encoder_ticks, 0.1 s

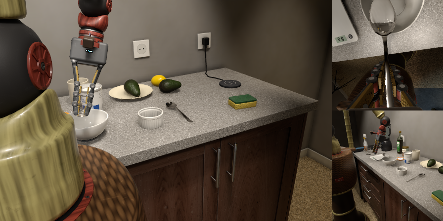R joints -61 6 35 104 11 56 -25, 172 351 157, -31 -24 -92, 94 -24 -25, 12. Torso joints 348. Camera 76 -369 445, 40 83 -40, 90 -44 -3
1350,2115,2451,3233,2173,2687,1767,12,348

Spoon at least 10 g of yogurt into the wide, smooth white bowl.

1382,2187,2432,3173,2211,2791,1747,0,348
